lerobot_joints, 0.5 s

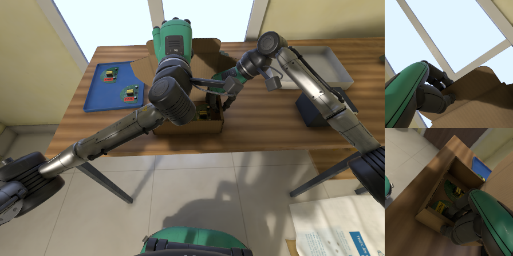R joints 57 22 -46 80 79 -85 -58, 514 -34 839, -1 0 -100, -13 99 0, 5, tips 15 34 124, 20 54 125, 4 55 125, -13 55 121, -28 54 109. L joints 42 29 -53 127 -36 -81 64, 546 74 1026, 80 10 -59, -59 -9 -80, 0, tips 15 -43 123, 24 -55 126, 2 -55 126, -10 -40 60, -21 -39 54. Torso joints 226. Base. Head 6 47. Camera 138 8 1265, 57 7 -82, 10 -99 -1
{"right_j1.pos": 57.2, "right_j2.pos": 22.3, "right_j3.pos": -45.6, "right_j4.pos": 80.0, "right_j5.pos": 79.2, "right_j6.pos": -84.9, "right_j7.pos": -57.8, "right_grip.pos": 5, "right_thumb_x.pos": 14.6, "right_thumb_y.pos": 34.3, "right_thumb_z.pos": 124.4, "right_index_x.pos": 20.3, "right_index_y.pos": 54.3, "right_index_z.pos": 125.4, "right_middle_x.pos": 3.5, "right_middle_y.pos": 54.7, "right_middle_z.pos": 125.0, "right_ring_x.pos": -12.9, "right_ring_y.pos": 54.7, "right_ring_z.pos": 121.5, "right_little_x.pos": -27.6, "right_little_y.pos": 54.5, "right_little_z.pos": 108.9, "left_j1.pos": 41.8, "left_j2.pos": 28.8, "left_j3.pos": -53.5, "left_j4.pos": 127.1, "left_j5.pos": -36.3, "left_j6.pos": -80.6, "left_j7.pos": 64.0, "left_grip.pos": 0, "left_thumb_x.pos": 14.7, "left_thumb_y.pos": -42.6, "left_thumb_z.pos": 123.1, "left_index_x.pos": 24.0, "left_index_y.pos": -55.0, "left_index_z.pos": 125.6, "left_middle_x.pos": 2.0, "left_middle_y.pos": -54.8, "left_middle_z.pos": 126.0, "left_ring_x.pos": -9.7, "left_ring_y.pos": -39.9, "left_ring_z.pos": 60.0, "left_little_x.pos": -20.7, "left_little_y.pos": -39.4, "left_little_z.pos": 54.2, "t1.pos": 225.8, "forward.pos": 0.0, "left.pos": 0.0, "turn_left.pos": 0.0, "pan.pos": 5.8, "tilt.pos": 47.0}

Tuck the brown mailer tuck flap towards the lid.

{"right_j1.pos": 57.2, "right_j2.pos": 22.3, "right_j3.pos": -45.6, "right_j4.pos": 80.0, "right_j5.pos": 79.2, "right_j6.pos": -84.9, "right_j7.pos": -57.7, "right_grip.pos": 0, "right_thumb_x.pos": 16.3, "right_thumb_y.pos": 49.1, "right_thumb_z.pos": 119.7, "right_index_x.pos": 20.0, "right_index_y.pos": 47.4, "right_index_z.pos": 123.0, "right_middle_x.pos": 3.9, "right_middle_y.pos": 50.1, "right_middle_z.pos": 123.0, "right_ring_x.pos": -12.6, "right_ring_y.pos": 53.5, "right_ring_z.pos": 121.1, "right_little_x.pos": -27.4, "right_little_y.pos": 53.9, "right_little_z.pos": 108.7, "left_j1.pos": 36.5, "left_j2.pos": 32.8, "left_j3.pos": -64.0, "left_j4.pos": 116.3, "left_j5.pos": -71.0, "left_j6.pos": -74.0, "left_j7.pos": 88.3, "left_grip.pos": 0, "left_thumb_x.pos": 17.5, "left_thumb_y.pos": -64.3, "left_thumb_z.pos": 112.8, "left_index_x.pos": 21.1, "left_index_y.pos": -42.2, "left_index_z.pos": 119.7, "left_middle_x.pos": 4.7, "left_middle_y.pos": -41.1, "left_middle_z.pos": 118.0, "left_ring_x.pos": -10.6, "left_ring_y.pos": -41.5, "left_ring_z.pos": 56.6, "left_little_x.pos": -20.7, "left_little_y.pos": -40.4, "left_little_z.pos": 52.2, "t1.pos": 225.6, "forward.pos": 0.1, "left.pos": 0.0, "turn_left.pos": 0.0, "pan.pos": 5.8, "tilt.pos": 47.0}
